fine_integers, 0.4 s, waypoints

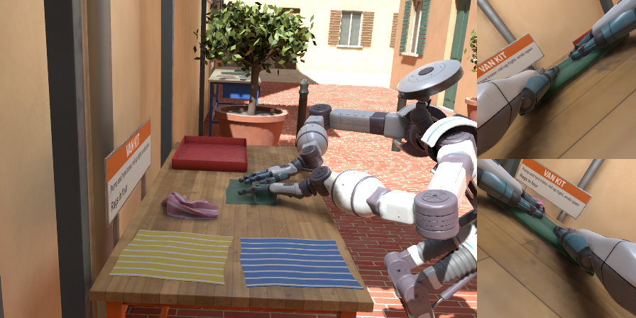R 764 6 801, 38 12 -92, 89 24 39, 35, tips 72 128 92, 38 178 119, 6 189 126. L 765 195 802, 38 -11 -92, -89 22 -40, 34, tips 73 -128 91, 38 -177 120, 6 -189 126. Base. Camera 881 1900 1459, 0 -97 -26, -100 -2 4
76360,649,80124,17407,22820,4849,3548,7210,12800,9203,3774,17833,11856,625,18942,12590,76460,19494,80206,-17562,22590,-4783,3441,7309,-12812,9136,3772,-17662,11954,630,-18925,12582,0,0,0

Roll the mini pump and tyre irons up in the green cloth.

77893,713,80003,17439,22841,4787,3451,7225,12782,9163,3766,17734,11981,628,18943,12591,77938,19516,80124,-17591,22575,-4742,3396,7110,-12817,9226,3774,-17683,11981,636,-18913,12597,9,-2,1
